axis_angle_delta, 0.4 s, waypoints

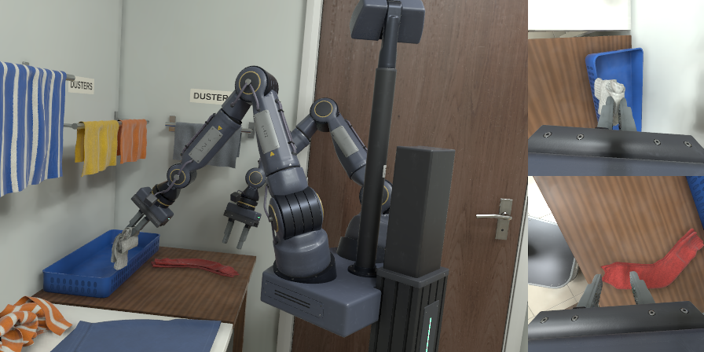R 446 36 112, 7 31 -95, 94 31 17, 44. L 503 380 184, 53 34 -78, 70 34 63, 7. Base. Camera -678 1130 552, 67 -73 -13, -73 -68 8

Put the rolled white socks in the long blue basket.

right position: 0.0 0.0 0.0
left position: 6.1 5.4 -2.1; rotation: -0.07 -0.42 0.90 11.1; gripper: 0.6
base: 0.0 0.0 0.0
